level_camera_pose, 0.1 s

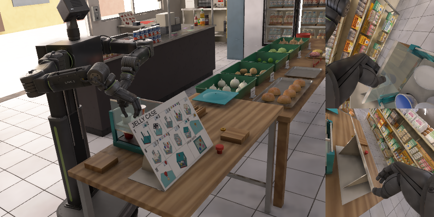R -162 469 1137, 0 100 0, 100 0 7, 20, tips 12 23 104, 18 56 105, 4 56 106, -10 56 102, -24 57 92. L -219 521 1378, 23 95 -21, 72 -2 70, 0, tips 12 -30 104, 19 -43 106, 3 -41 104, -11 -39 102, -23 -39 92. Base. Camera 763, -3 37 93, 100 8 0
R459617534500600500600500507020t500500500i500500500m500500500r500500500l500500500 L445630594523595479572498570000t500500500i500500500m500500500r500500500l500500500 B500500500

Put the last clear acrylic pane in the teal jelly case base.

R460617534 L445640594523595479572498570000t501489496i498508497m500503498r501503499
